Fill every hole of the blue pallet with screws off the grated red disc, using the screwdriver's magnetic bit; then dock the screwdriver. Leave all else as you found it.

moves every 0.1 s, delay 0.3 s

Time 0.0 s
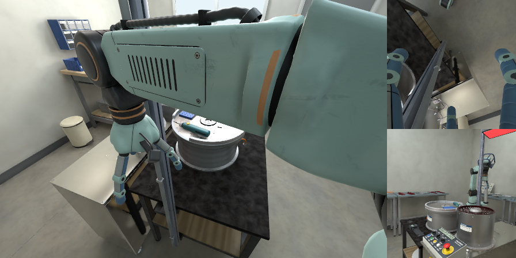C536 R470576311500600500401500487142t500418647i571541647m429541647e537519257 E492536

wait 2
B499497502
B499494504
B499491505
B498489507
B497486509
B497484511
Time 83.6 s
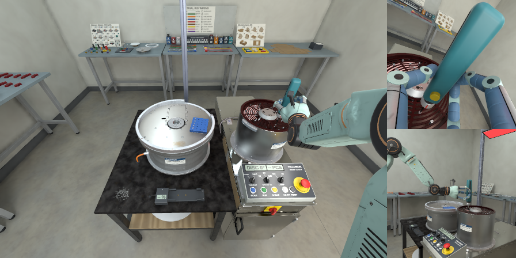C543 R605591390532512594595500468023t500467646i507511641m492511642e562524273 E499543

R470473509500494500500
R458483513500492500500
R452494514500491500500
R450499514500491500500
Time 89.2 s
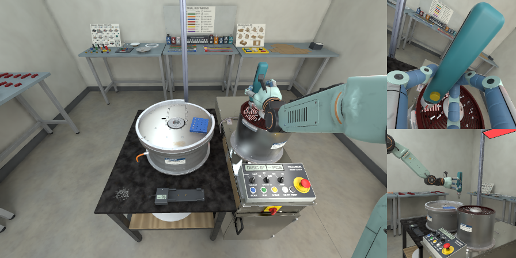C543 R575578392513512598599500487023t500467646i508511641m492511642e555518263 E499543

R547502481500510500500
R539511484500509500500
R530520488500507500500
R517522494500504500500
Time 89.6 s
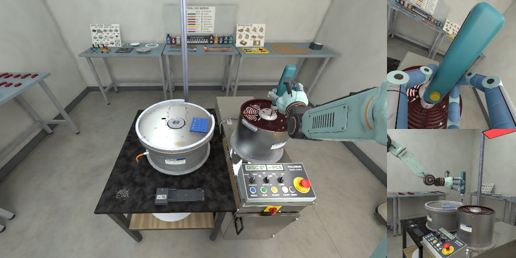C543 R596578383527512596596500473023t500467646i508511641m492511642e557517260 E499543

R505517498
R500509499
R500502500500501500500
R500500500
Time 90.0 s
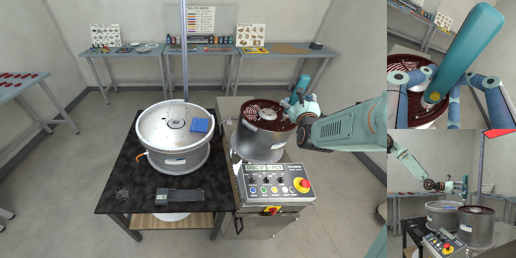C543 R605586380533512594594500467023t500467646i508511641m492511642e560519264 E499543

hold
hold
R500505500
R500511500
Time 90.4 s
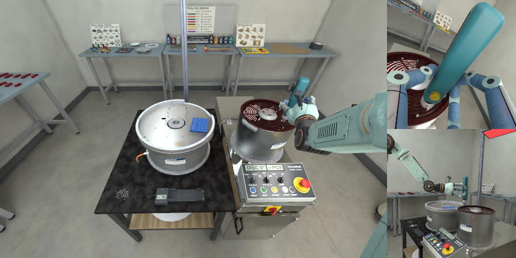C543 R605587380534512593594500466023t500467646i508511641m492511642e560519265 E499543

R500512500
R499509500
R499505499
R500502499
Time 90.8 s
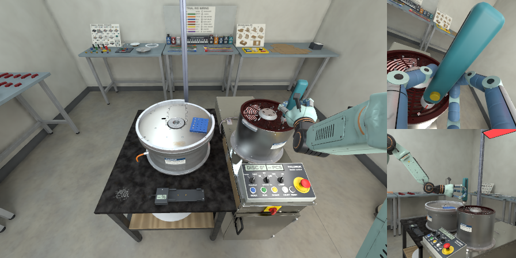C543 R605591380534512593594500466023t500467646i508511641m492511642e561520267 E499543

R500501500
R500500500
R500496500
R500492500
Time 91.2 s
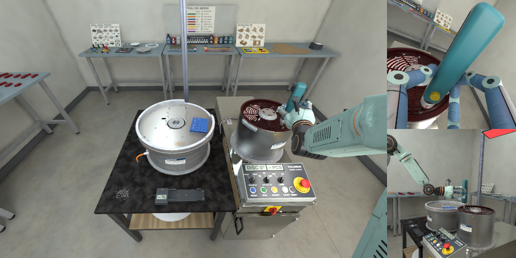C543 R605592380534512593594500466023t500467646i508511641m492511642e561521268 E499543

R500483500
R498475501
R488470504500497500500
R476471508500495500500
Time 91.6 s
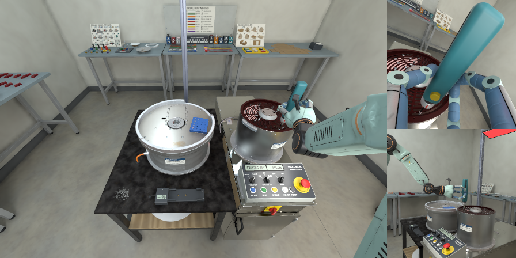C543 R605589380534512593594500466023t500467646i508511641m492511642e560520266 E499543

R464481513500493500500
R456494516500491500500
R453499517501490500500
R453500517501490501500
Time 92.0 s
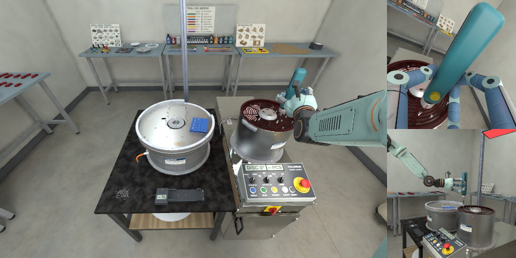C543 R595578384528512595596500472023t500467646i508511641m492511642e557517260 E499543

R453500516500490501500
R453500516500490500500
R453501517500491500500
R453503517500491500500
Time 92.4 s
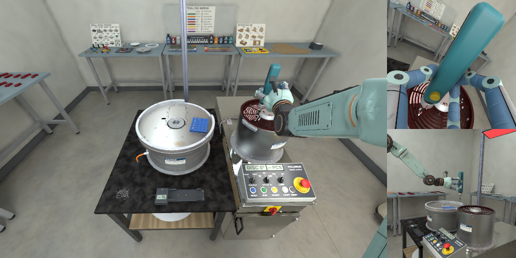C543 R574578391514512598599501486023t500467646i508511641m492511642e554518262 E499543

R453505517500491500500
R453506517500491500500
R453509516500491500500
R454510516500491500500
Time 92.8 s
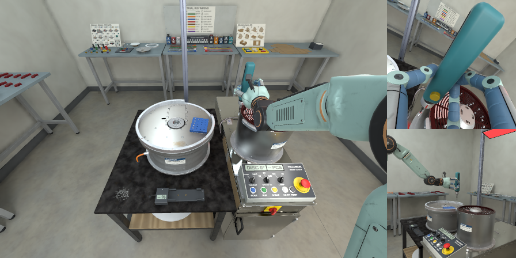C543 R553579399501512599600500499023t500467646i508511641m492511642e552520268 E499543

R454511516500492500500
R454512516500492500500
R455513516501492500500
R458516515501493501500
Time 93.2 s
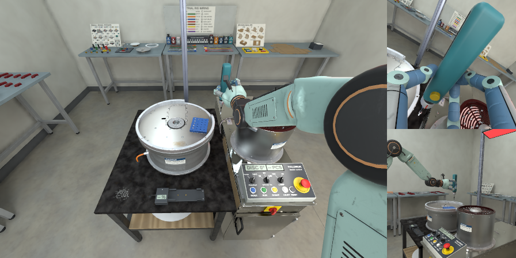C543 R532583407489512599599500511023t500467646i508511641m492511642e548525276 E499543

R468524511500495501500
R480530507500497500500
R490526503500498500500
R497518500
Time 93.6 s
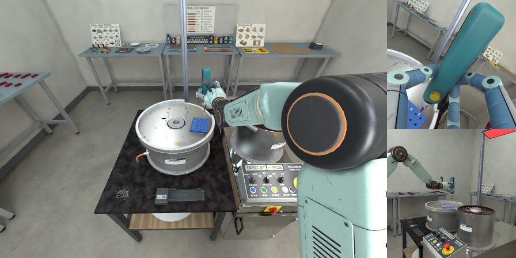C543 R515591413479512597598500521023t500467646i508511641m492511642e543532285 E499543

R501508499
hold
R501500500
hold
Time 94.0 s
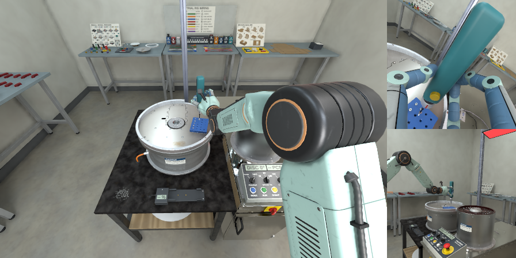C543 R512600414478512597597500523023t500467646i508511641m492511642e541536290 E499543

hold
R497500500
R494501501
R495502501
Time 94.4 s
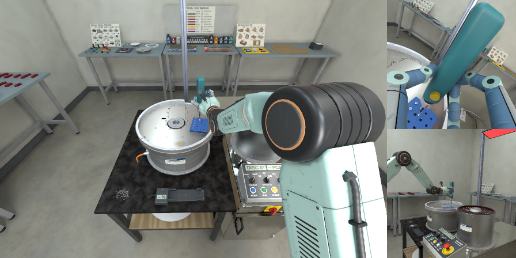C543 R512600414478512597597500523023t500467646i508511641m492511642e541536290 E499543

R497503500
R499504499
R499505499
R500506500
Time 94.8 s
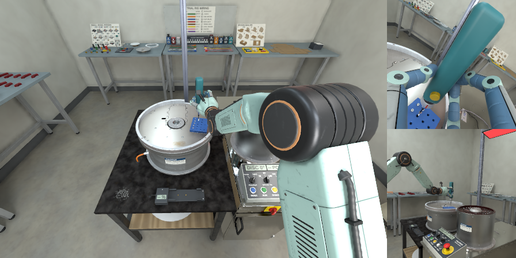C543 R510601414478512597597500522023t500467646i508511641m492511642e540537291 E499543

R500507500
R500506500
R500504500
R502502499
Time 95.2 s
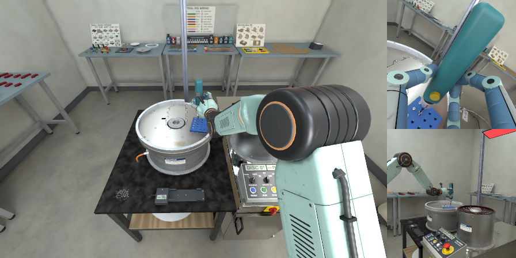C543 R510604414478512597597500522023t500467646i508511641m492511642e540538292 E499543

R504500499
R507500499
R509500498
R510499498
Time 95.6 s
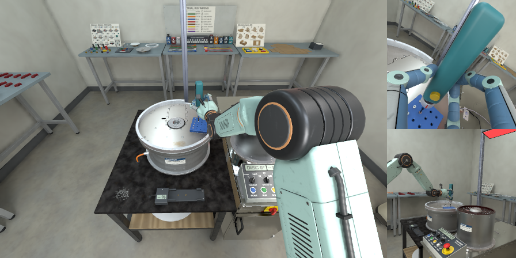C543 R511605414478512597597500523023t500467646i508511641m492511642e540539293 E499543

R510495498
R510487497500501500500
R512477496500502500500
R518468495500503500500
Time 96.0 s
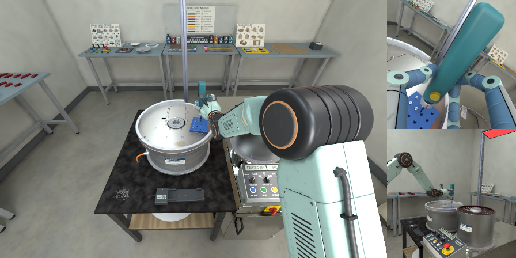C543 R515604413478512597597500523023t500467646i508511641m492511642e542538292 E499543

R525463493500504500500
R533466490500506500500
R540473488500507500500
R544480487500507500500
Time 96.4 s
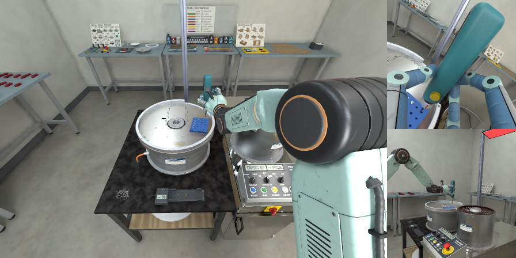C543 R523592411482512598598500518023t500467646i508511641m492511642e545531284 E499543

R546484487500508500500
R546487487500509500500
R547488486500509500500
R547490486501509500500
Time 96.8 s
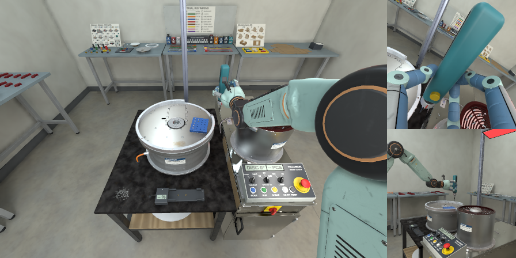C543 R541583405492512599600500508023t500467646i508511641m492511642e550524274 E499543

R547492486501509500500
R548494486500509500500
R548495486500509500500
R547498486500510500500
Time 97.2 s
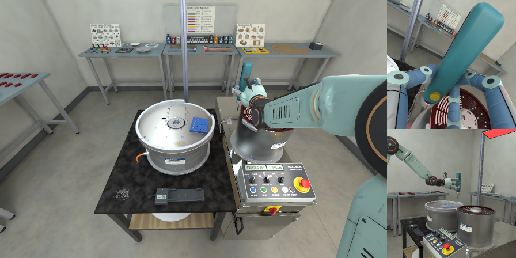C543 R562579399505511599600500495023t500467646i508511641m492511642e553520268 E499543

R548499486500510500500
R548499486500510500500
R548499486500510500500
R548500486500510500500
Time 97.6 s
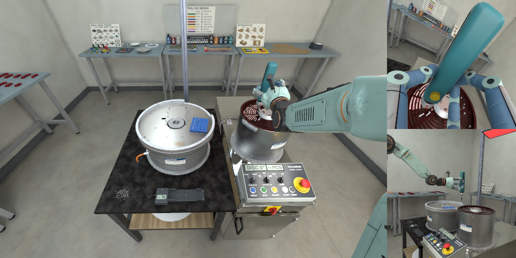C543 R584578393518511598598500481023t500467646i508511641m492511642e556519264 E499543

R546502487500509500500
R538512489500508500500
R526520492500506500500
R514521496
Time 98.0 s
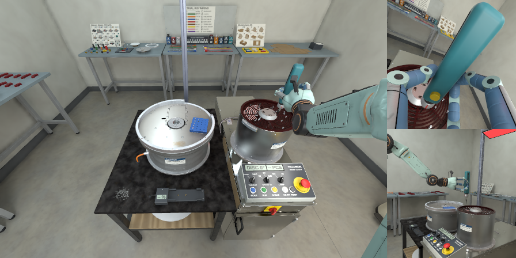C543 R605578386532512594595500468023t500467646i508511641m492511642e559519264 E499543

R504516499
R500508500
hold
hold
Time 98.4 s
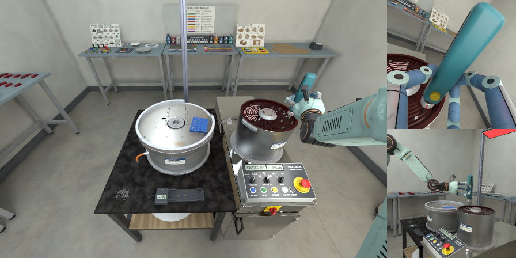C543 R612586384536512592593500463023t500467646i508511641m492511642e562521268 E499543

hold
R499506499
R499512499
R499512499
R499509500
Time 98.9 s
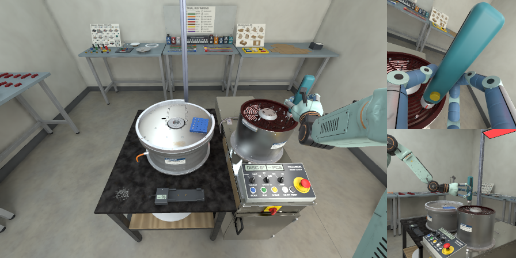C543 R612587384537512592593500463023t500467646i508511641m492511642e563522269 E499543

R500505500
R500502500
hold
hold
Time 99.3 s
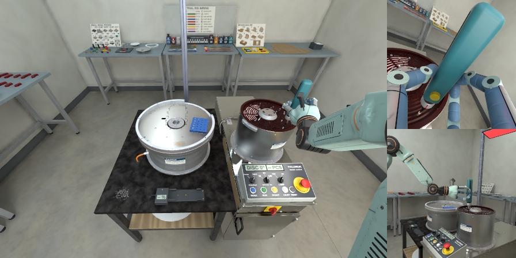C543 R612592384537512592593500463023t500467646i508511641m492511642e564523272 E499543

R500497500
R500492500
R500482499
R498473500
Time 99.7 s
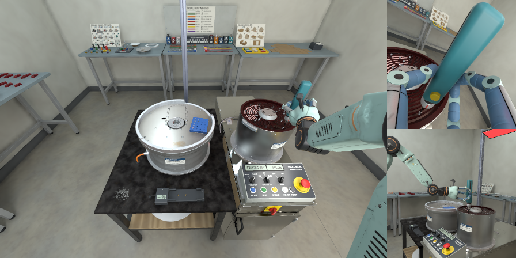C543 R612592384537512592593500463023t500467646i508511641m492511642e563523272 E499543

R486470503500498500500
R472472507500495500500
R460483510500492500500
R453493511500491501500
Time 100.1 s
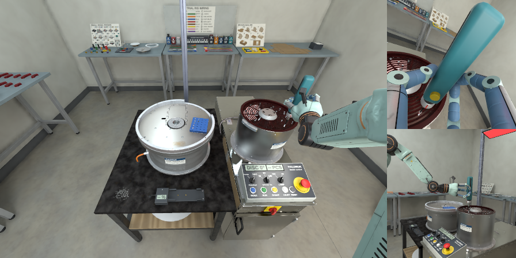C543 R611584384536512592593500464023t500467646i508511641m492511642e561520266 E499543

R450499512500490501500
R449500512501490500500
R449500512501490500500
R449500512500490500500
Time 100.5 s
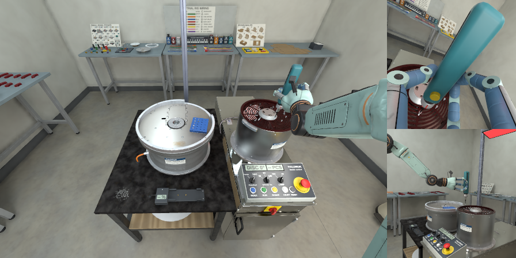C543 R593578389525512596597500474023t500467646i508511641m492511642e557518263 E499543

R449501512500490500500
R449502512500490500500
R450504512500490500500
R450505512500490500500
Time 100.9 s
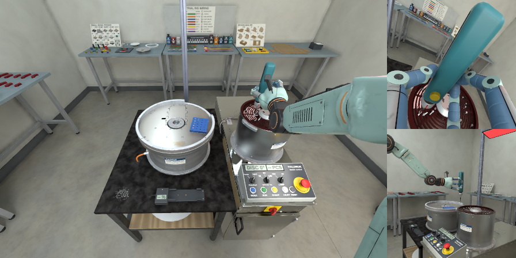C543 R570578395511512599599500489023t500467646i508511641m492511642e554519265 E499543

R450508512500490500500
R450510512500491500500
R450511511500491500500
R451511511500491501500
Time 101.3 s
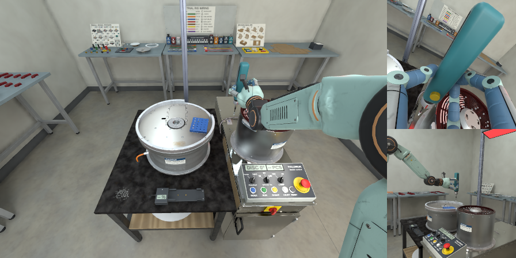C543 R548580400497512599600500503023t500467646i508511641m492511642e550521270 E499543

R451514511500491501500
R453517511500492500500
R464524509500494500500
R476530505500496500500
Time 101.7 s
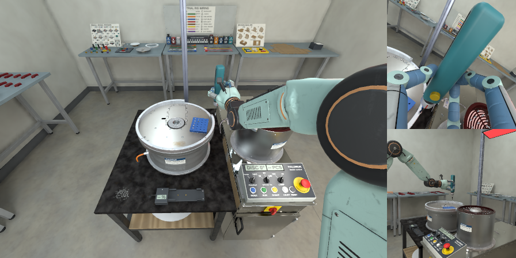C543 R525585406485512598599500515023t500467646i508511641m492511642e545526278 E499543

R488528502
R497519500
R500509499501499500500
hold
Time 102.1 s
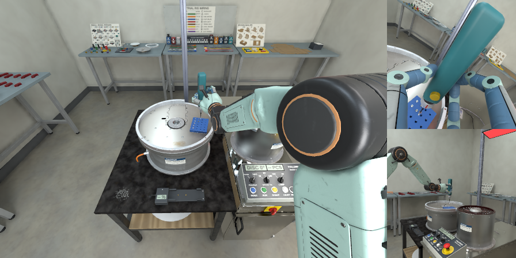C543 R511596409477512597597500523023t500467646i508511641m492511642e541533286 E499543

hold
hold
R498500501
R496501501
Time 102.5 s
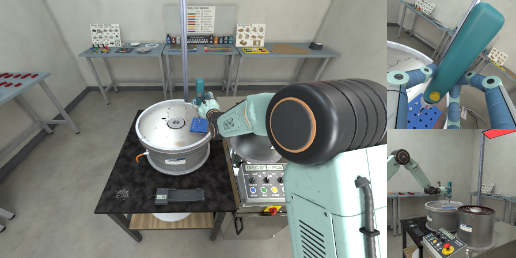C543 R511600409477511597597500524023t500467646i508511641m492511642e541534287 E499543

R496503501
R497504500
R498504500
R499504500
